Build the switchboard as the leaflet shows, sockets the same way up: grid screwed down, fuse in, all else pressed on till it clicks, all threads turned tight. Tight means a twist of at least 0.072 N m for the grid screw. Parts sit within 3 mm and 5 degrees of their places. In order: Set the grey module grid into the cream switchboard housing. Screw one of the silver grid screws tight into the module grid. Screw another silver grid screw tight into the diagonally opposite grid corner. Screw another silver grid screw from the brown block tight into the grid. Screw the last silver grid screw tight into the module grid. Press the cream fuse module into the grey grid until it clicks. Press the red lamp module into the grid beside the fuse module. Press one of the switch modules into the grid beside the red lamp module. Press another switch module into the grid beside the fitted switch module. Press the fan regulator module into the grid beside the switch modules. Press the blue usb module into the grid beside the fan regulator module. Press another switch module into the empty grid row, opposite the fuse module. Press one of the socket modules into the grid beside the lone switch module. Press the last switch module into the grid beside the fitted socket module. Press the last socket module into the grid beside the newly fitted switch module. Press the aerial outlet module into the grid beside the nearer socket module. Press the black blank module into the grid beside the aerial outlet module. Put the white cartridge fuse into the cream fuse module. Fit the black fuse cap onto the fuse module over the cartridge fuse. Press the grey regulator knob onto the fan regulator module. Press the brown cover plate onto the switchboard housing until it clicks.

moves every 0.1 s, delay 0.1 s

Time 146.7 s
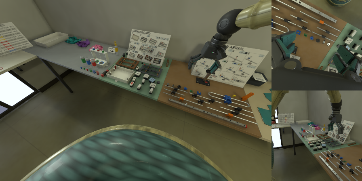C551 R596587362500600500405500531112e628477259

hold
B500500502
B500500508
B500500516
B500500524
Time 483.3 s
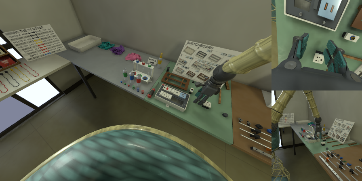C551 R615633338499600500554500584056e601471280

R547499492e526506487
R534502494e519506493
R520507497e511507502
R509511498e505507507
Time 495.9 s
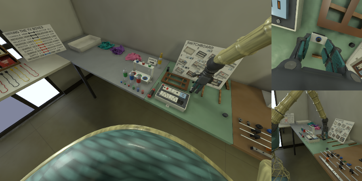C551 R617634365500600500555500584044e599479294

R467482475
R460488469498500499500
R457490466498500499500
R456491464497499499500e468480485
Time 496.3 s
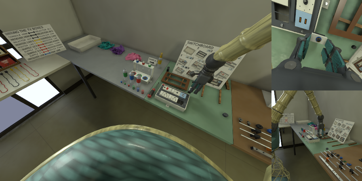C551 R603627354502600498555500584044e585469287

R457492466
R463494471498500500500
R470496477
R481502485
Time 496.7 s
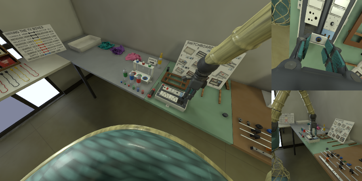C551 R586624341503600496554501584044e573463281

R490508492499500501500
R496511497
R499510500
R500506500
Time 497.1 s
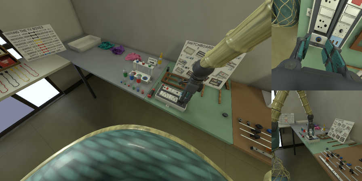C551 R581627337503600495554503584044e572464284

hold
hold
hold
R499503501
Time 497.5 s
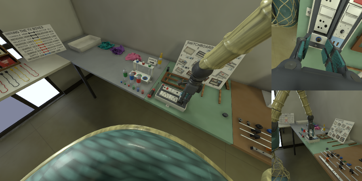C551 R582628338503600495554503584044e572464284

R499507501500499500500
R500508501
R500506500
R500504500
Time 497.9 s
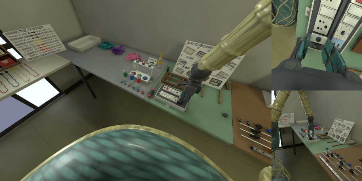C551 R581631338503600495553503585044e572466287

R499503501
R499502502
R499501502
hold
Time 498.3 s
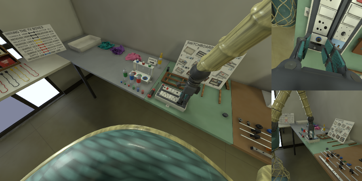C551 R581632338503600495553503585044e572467288

R500501500501500500500
R500502499502500501500
R500503499503500502500
R500502499
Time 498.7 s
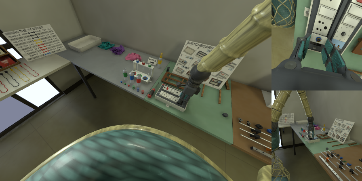C551 R582633338501600498553501585044e575467288

hold
hold
hold
R500504500501500501500
